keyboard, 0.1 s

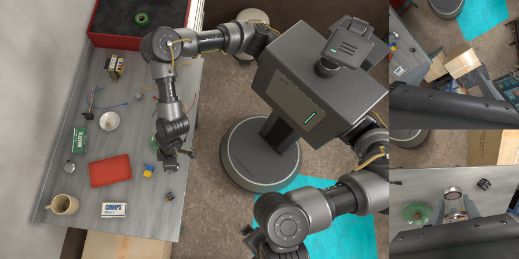R -114 1058 231, -7 98 -20, 8 -19 -98, 43. L 149 745 -55, 0 100 0, 64 0 -77, 110. Base. Camera 1135, -2 94 34, 100 2 0

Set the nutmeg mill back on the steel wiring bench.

R> d1 f3 s6 i1 q1 j4 x10
